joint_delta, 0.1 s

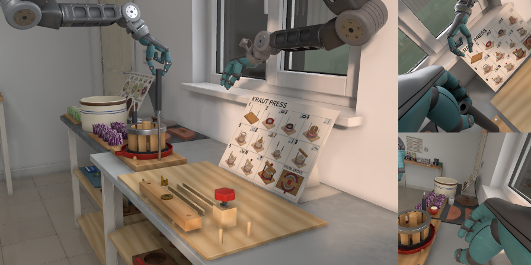R joints 0 41 -39 113 41 -32 17, 399 -67 312, -3 45 -89, 87 45 20, 20, tips 15 29 124, 23 64 125, 6 64 126, -10 40 66. L joints -6 52 -24 127 58 -58 -27, 351 174 358, 1 1 -100, -42 91 0, 13, tips 15 -32 124, 24 -61 126, 6 -59 125, -10 -43 56. Torso joints 761. Base. Camera -1045 -234 466, 96 18 -22, 18 -98 0

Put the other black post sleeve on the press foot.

Rt500500500i500499500m500500500r500500500 L494504502495503508493487t503480493i498514495m500507497r500501500 B500500500
